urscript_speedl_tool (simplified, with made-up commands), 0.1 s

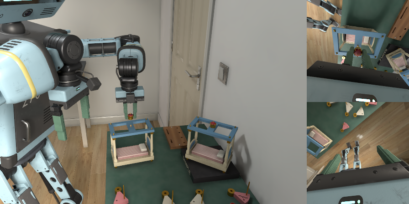R -213 336 568, 0 100 -1, -24 -1 -97, 110. L -91 473 874, 0 100 0, 98 0 18, 24. Base. Camera 1496, 0 43 90, 100 -1 0

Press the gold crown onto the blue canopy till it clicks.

right: speedl(in_tool([0.000, 0.000, 0.000, 0.00, 0.00, 0.00]), a=5)
right: rq_move(0)
left: speedl(in_tool([-0.008, 0.000, 0.043, 0.00, 0.00, 0.00]), a=5)
left: rq_move(221)
set_base([0.000, 0.000, 0.00])
